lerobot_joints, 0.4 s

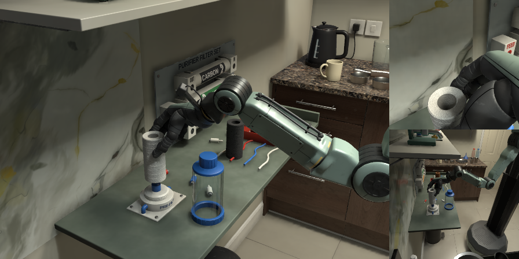R joints 9 22 98 -16 -70 72, 769 -135 179, 59 24 -77, 37 -93 -1, 48, tips 19 19 149, 30 86 150, 8 86 150, -13 51 68. Torso joints 759. Camera 511 745 646, 16 -89 -42, -98 -17 0
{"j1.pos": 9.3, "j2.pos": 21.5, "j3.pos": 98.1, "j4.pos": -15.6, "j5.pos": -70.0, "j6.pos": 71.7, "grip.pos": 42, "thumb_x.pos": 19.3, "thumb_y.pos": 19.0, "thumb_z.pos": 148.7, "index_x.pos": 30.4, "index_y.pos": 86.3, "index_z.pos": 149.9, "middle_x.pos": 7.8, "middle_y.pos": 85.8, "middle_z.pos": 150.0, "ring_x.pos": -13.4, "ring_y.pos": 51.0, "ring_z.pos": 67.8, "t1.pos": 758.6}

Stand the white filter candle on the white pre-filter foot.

{"j1.pos": 9.1, "j2.pos": 21.2, "j3.pos": 97.6, "j4.pos": -16.1, "j5.pos": -69.2, "j6.pos": 72.2, "grip.pos": 29, "thumb_x.pos": 20.5, "thumb_y.pos": 36.4, "thumb_z.pos": 145.8, "index_x.pos": 29.5, "index_y.pos": 77.2, "index_z.pos": 148.1, "middle_x.pos": 7.5, "middle_y.pos": 77.8, "middle_z.pos": 147.9, "ring_x.pos": -13.4, "ring_y.pos": 51.0, "ring_z.pos": 67.7, "t1.pos": 758.6}
